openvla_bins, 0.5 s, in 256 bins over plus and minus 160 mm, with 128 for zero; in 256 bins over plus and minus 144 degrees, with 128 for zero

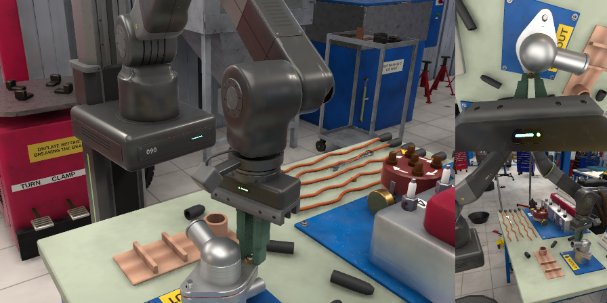R 34 138 638, -1 92 39, -78 -25 57, 12. Camera 465, 1 -92 -39

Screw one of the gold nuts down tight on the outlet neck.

129 129 126 128 146 136 1
